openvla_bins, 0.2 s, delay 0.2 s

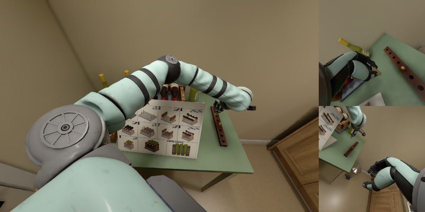R 421 190 206, 2 68 73, 33 -69 64, 26, tips 12 20 105, 20 59 105, 6 59 105. L 308 28 626, 2 70 71, 0 71 -70, 0, tips 12 -35 103, 21 -51 106, 5 -42 103. Base. Head 42 46. Camera 640, -2 -68 -73

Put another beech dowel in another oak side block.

128 128 128 128 128 128 83 128 128 128 128 128 128 128 128 128 100 109 138 124 119 118 0 128 128 128 128 128 128 128 128 128 128 128 128 128 128
